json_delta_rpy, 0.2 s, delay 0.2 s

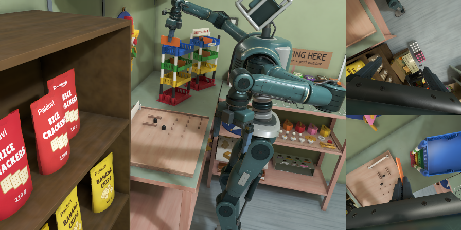R 531 -269 1255, 15 -4 -99, -24 -97 0, 2. L 120 558 1113, 1 0 -100, -79 61 -1, 110. Base. Camera 143 1417 1580, 18 -89 -42, -97 -23 7

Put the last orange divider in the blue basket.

{"right": {"position": {"x": -4.5, "y": -49.4, "z": 0.3}, "rotation": {"roll": 0.2, "pitch": 0.0, "yaw": -1.1}, "grip": 0.00}}
